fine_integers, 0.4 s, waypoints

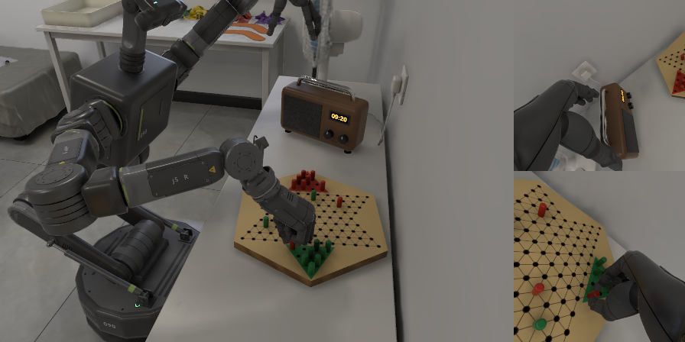R 633 -314 46, 0 0 -100, 100 9 0, 2, tips 15 33 125, 16 57 125, 7 43 74, -10 40 66, -22 39 59. L 512 137 330, 0 0 -100, -100 0 0, 96, tips 15 12 123, 21 -106 124, 4 -106 125, -13 -107 122, -28 -104 102. Base. Camera 734 -895 625, -24 78 -57, 96 29 0
63284,-31351,4612,-21216,-23118,-13,184,1533,3343,12452,1609,5727,12543,652,4327,7390,-997,4040,6577,-2158,3899,5935,51192,13728,33014,22214,-22191,-29,9600,1506,1201,12308,2108,-10565,12424,399,-10618,12530,-1253,-10691,12154,-2813,-10436,10222,0,0,0

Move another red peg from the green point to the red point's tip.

63325,-31347,6172,-21214,-23122,-7,0,1633,4543,12052,1809,4627,12143,656,4336,6866,-992,4035,6047,-2044,4001,5531,51195,13725,33013,22211,-22187,-33,9600,1506,1201,12308,2108,-10565,12424,399,-10618,12530,-1253,-10691,12154,-2813,-10437,10222,-17,3,1
